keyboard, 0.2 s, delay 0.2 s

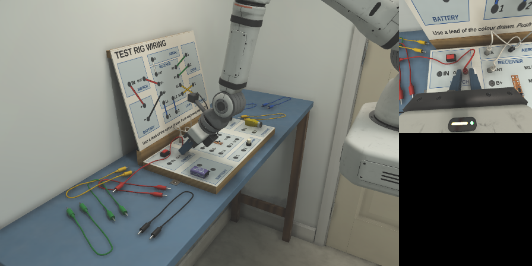R -43 478 905, -54 77 33, 52 -1 85, 18. Base. Camera 1346, 0 43 90, 100 0 0

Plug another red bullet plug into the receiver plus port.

> d3 r5 s2 z4
